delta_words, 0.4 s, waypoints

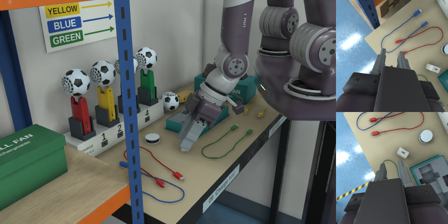R 114 391 932, -41 86 -30, -60 0 80, 32. L 34 395 713, -49 87 -5, -11 0 99, 32. Base. Camera 553, -1 41 91, 100 2 0

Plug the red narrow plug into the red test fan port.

R right 1 tipaway 0 L right 1 tipaway 0 B553490482
